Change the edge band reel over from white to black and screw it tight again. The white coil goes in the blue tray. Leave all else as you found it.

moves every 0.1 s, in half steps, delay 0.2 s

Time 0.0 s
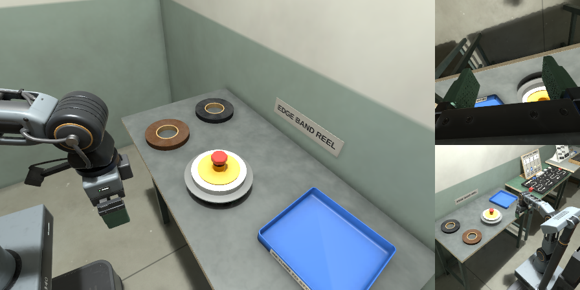C542 R448601319500600500457500590094e365543304

hold
B503500501
B512500504
B525500507
B538500511
B548501514
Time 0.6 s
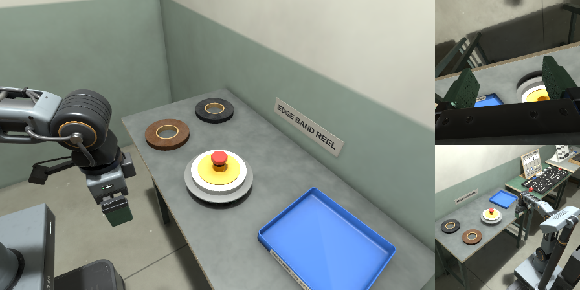C542 R452601322500600500456500590094e370543306

B556501518
B563501518
B566501518
B567501519
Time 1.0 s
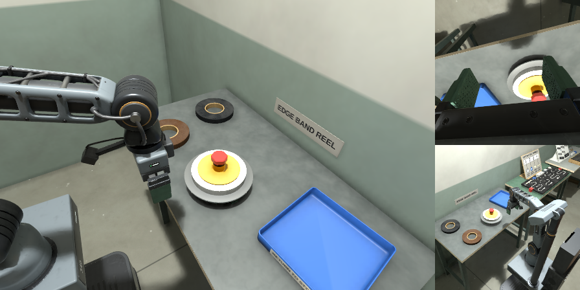C542 R471601337500600500452500588094e389543318

B564501519
B560501517
B554501516
B544501512
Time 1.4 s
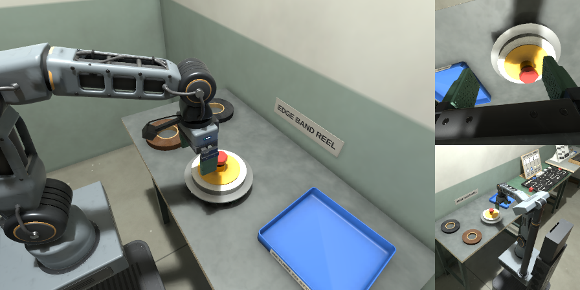C542 R492601357500600500447500585094e412543333

B532500509
B519500504
hold
hold
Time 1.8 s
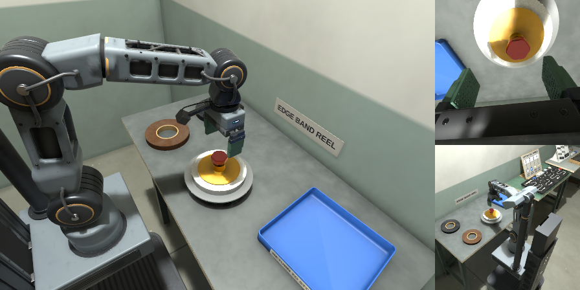C542 R503602368500600500445500583094e423543341

hold
hold
R500502500500524500470
R500504500500548500500
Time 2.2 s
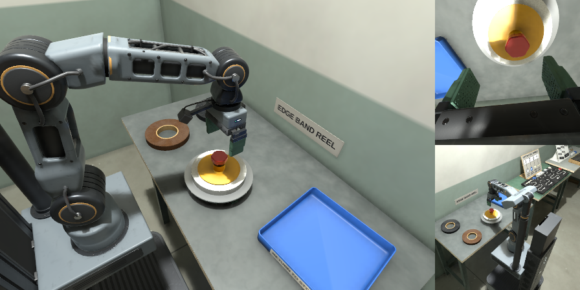C542 R503601368500600500446500584094e424543341

R500506500500570500500
R500506500500582500500
R500506500500588500500
R500508500500588500500
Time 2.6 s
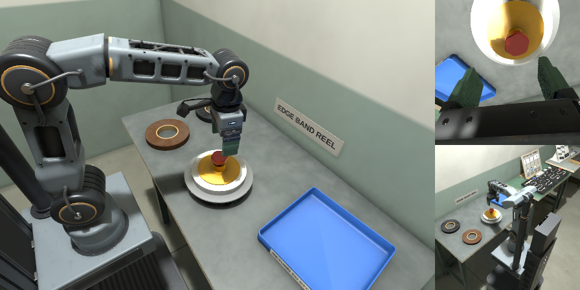C542 R503602368500600500487500599074e424543341

R500510500500590500500
R499508502500590500500
R499508502500588500500
R499508502500588500500
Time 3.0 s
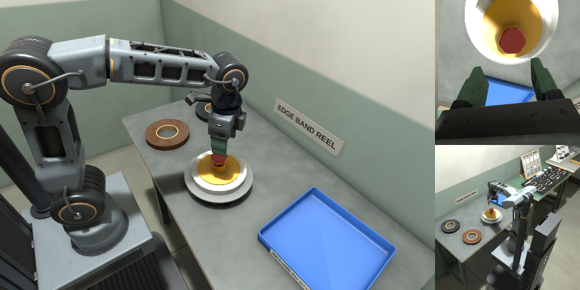C542 R503604368500600500549500587064e424543341

R498510503500588500500
R499510506500588500500
R498512508500588500500
R498512508500590500500
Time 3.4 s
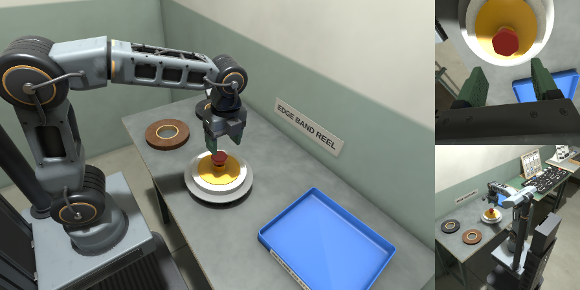C542 R503606368500600500591500540064e424543341

R496514511500588500500
R493516515500586500500
R493518519500574500500
R492516521500556500500
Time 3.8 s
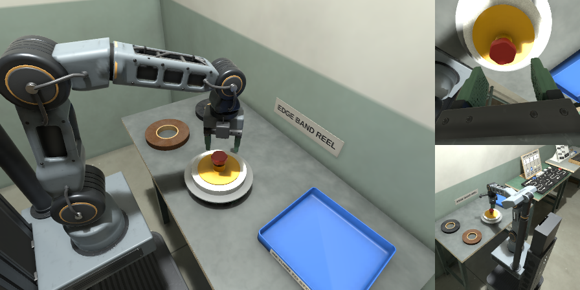C542 R502609371500600500598500478064e424543342

R495510516500532500500
hold
hold
R500500500
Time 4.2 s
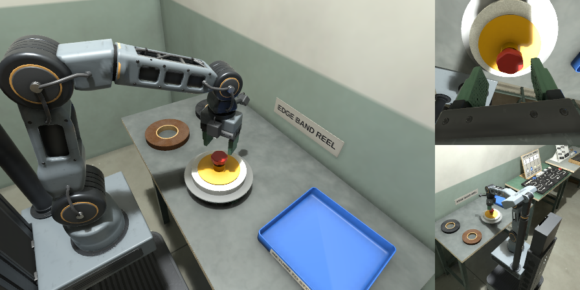C542 R501611374500600500588500453064e425543342

R499502497
R498514492
R498528487
R500544488
R500552493
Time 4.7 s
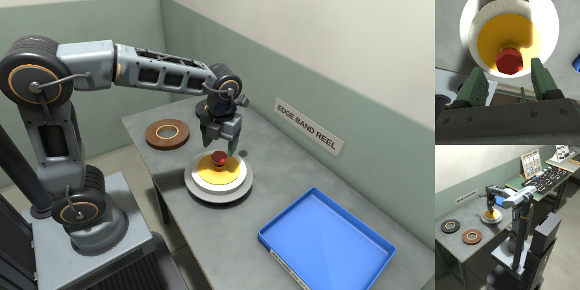C542 R501614372500600500588500453064e425543342

R499546497
R498532499
R500516500
R500506500
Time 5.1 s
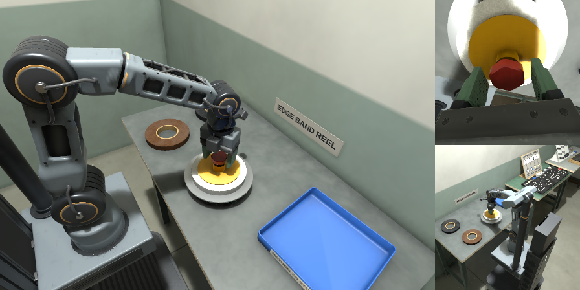C542 R501623372500600500588500453064e427544343

hold
R500500500500500500460
R500500500500500500460
R500500500500500500460
hold
R500500500500500500460
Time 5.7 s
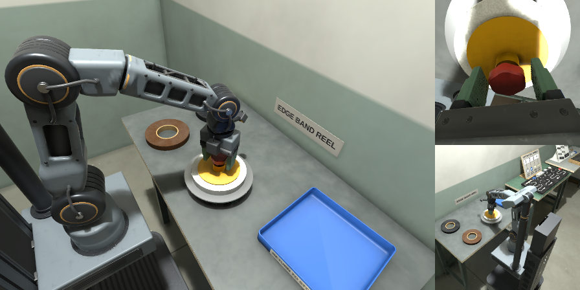C542 R500624372500600500588500453055e427544343

R500500500500500500460
R500500500500500500490
R500500500500500500490
R500500500500500500490
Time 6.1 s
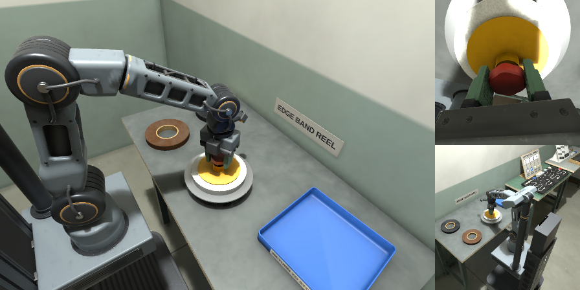C542 R501624372500600500588500453045e427544343

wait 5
R500498500500454500500
R500498500500410500500
R500498500500388500500
R500498500500386500500
R500498500500386500500
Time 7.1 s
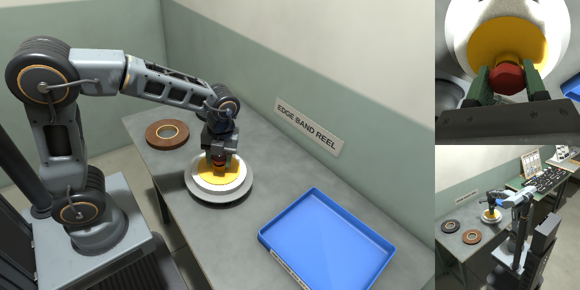C542 R501624372500600500600500502045e427544343

R500498500502386501500
R500498500502386501500
R500498500500386500500
R500498500500386500500
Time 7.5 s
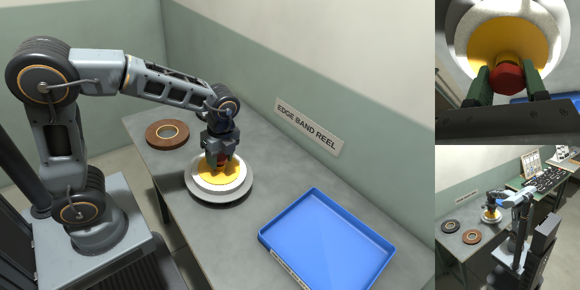C542 R501624372500600500559500581045e427544343

R500496500500386500500
R500496500500386500500
R500496500502388501500
R500496500502386501500
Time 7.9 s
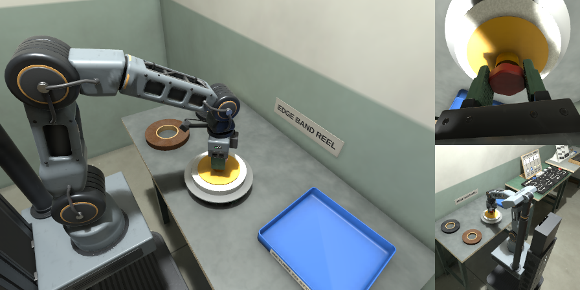C542 R501624372500600500481500598045e427544343

R500496500500386500500
R500496500500386500500
R500496500502388501500
R500496500500386500500
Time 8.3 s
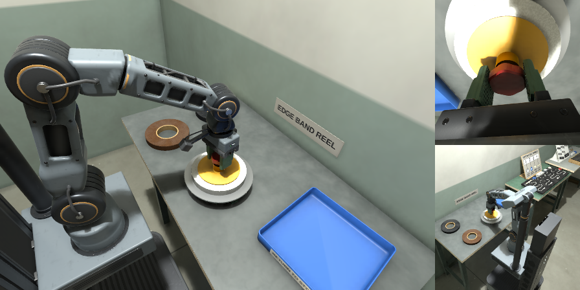C542 R501624372500600500415500553045e427544343

R500494500500386500500
R500494500499388502500
R500494500500388500500
R500494500500386500500
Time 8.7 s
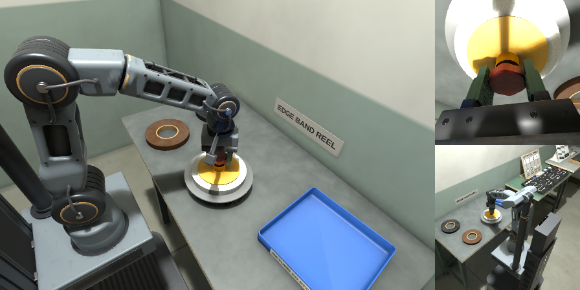C542 R501624372500600500401500485045e427544343

R500494500499386502500
R500494500500386500500
R500494500500386500500
R500494500500386500500
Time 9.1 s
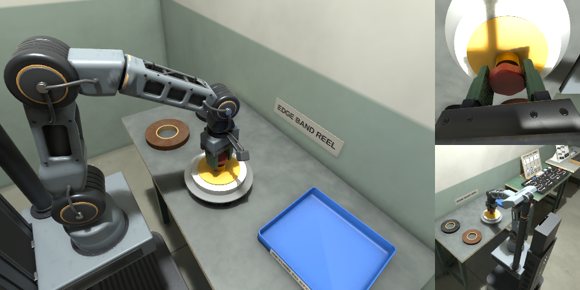C542 R501624372500600500452500412045e427544343

R500494500500394500500
R500494500500432500500
hold
hold
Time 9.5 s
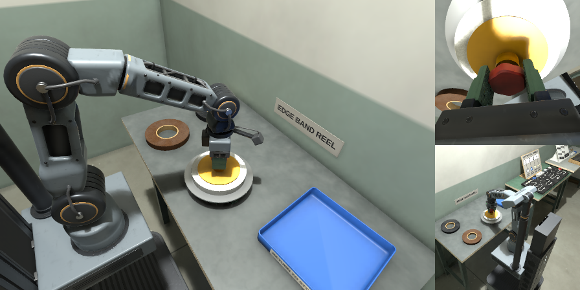C542 R500624372500600500509500400045e427544343

hold
R500494500500500500510
hold
hold
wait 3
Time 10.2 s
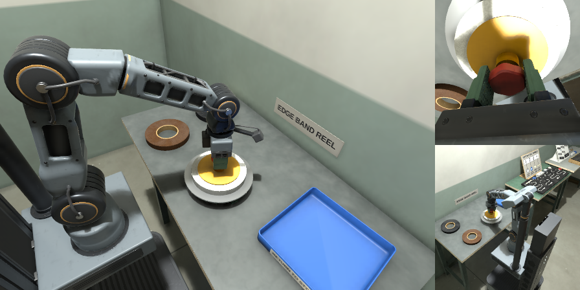C542 R501623372500600500511500401052e427544343

R500502500499524502500
R500502500499566502500
R500500500500598500500
R500500500500610500500
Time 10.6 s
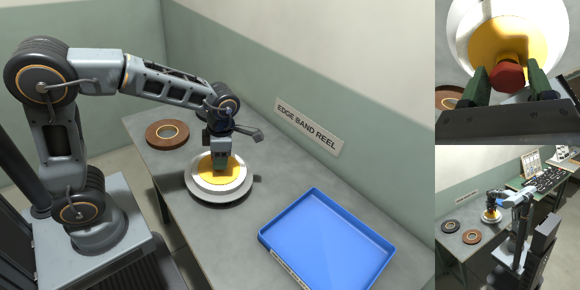C542 R501623372500600500490500401055e427544343

R500500500500612500500
R500502500500612500500
R500502500500612500500
R500500500499612502500
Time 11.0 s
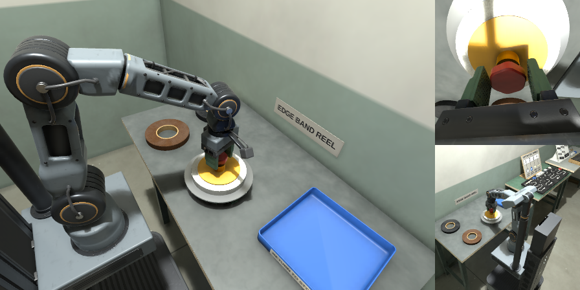C542 R501623372500600500422500438055e427544343

R500500500499612502500
R500500500500612500500
R500500500498612499500
R500500500500610500500
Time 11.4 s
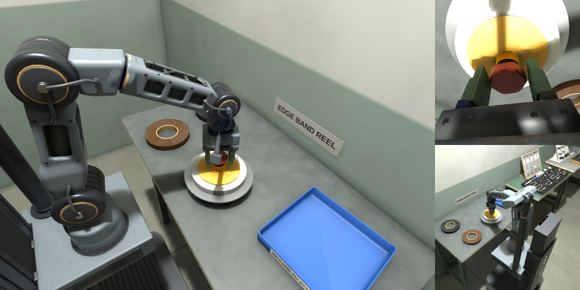C542 R501623372500600500401500514055e427544343

R500500500500610500500
R501500498500612500500
R500500500500612500500
R500502500500612500500
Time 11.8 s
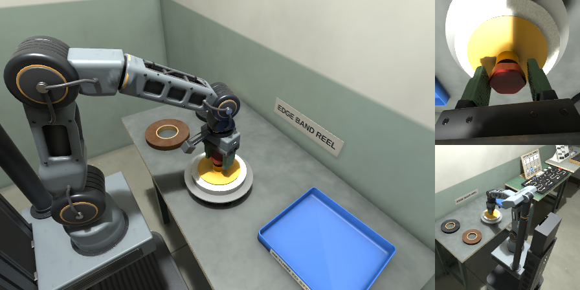C542 R501623372500600500449500586055e427544343

R500500500500612500500
R500500500500612500500
R500500500500612500500
R500500500500610500500
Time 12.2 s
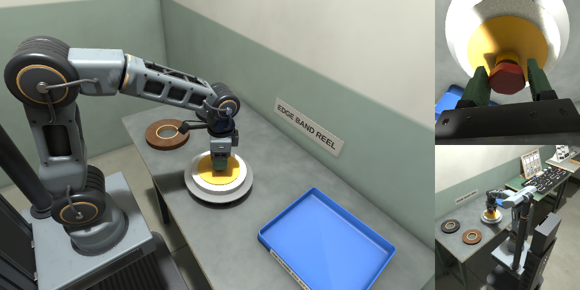C542 R501624372500600500518500598055e427544343

R500500500500612500500
R500500500500612500500
R500502500500610500500
R500502500500610500500
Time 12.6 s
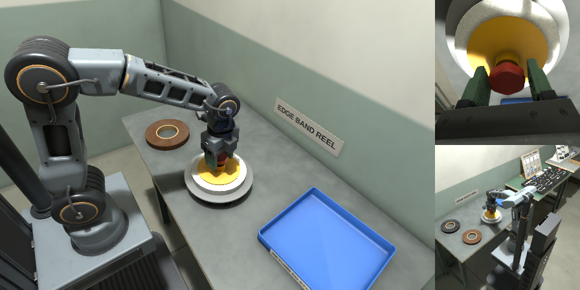C542 R501624372500600500588500547055e427544343

R500500500500612500500
R500500500500612500500
R500500500500588500500
R500500500500546500500
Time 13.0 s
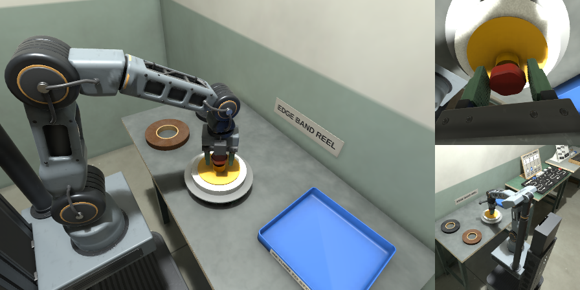C542 R501624372500600500598500479055e427544343

hold
hold
R500500500500498500460
R500500500500498500460
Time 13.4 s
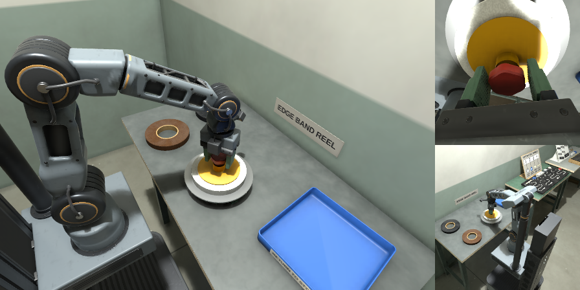C542 R501624372500600500591500459055e427544343

R500500500500500500460
hold
R500500500500500500460
R500500500500500500490
